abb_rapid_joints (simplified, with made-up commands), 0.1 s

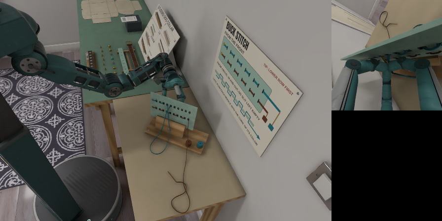R joints 28 44 67 -95 -97 -114, 403 -422 164, -48 -62 -62, 33 52 -79, 0, tips 0 -6 137, 10 6 137, -7 4 137. Torso joints 579. Base. Camera -194 -753 889, 56 37 -74, 59 -81 4
MoveAbsJ [27.8,43.6,67.4,-94.7,-96.7,-113.8], v10, fine, tool0;
g_MoveTo 0.4;
Set_thumb [0.0,-6.4,136.6];
Set_index [10.0,5.7,136.6];
Set_middle [-6.6,3.8,136.6];
Set_torso [579.0];
Set_base [0.0,0.0,0.0];

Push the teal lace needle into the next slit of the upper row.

MoveAbsJ [27.7,43.5,65.0,-96.8,-96.1,-114.3], v100, fine, tool0;
g_MoveTo 0.0;
Set_thumb [0.0,4.5,127.1];
Set_index [-8.6,-4.8,122.2];
Set_middle [8.7,-5.1,122.0];
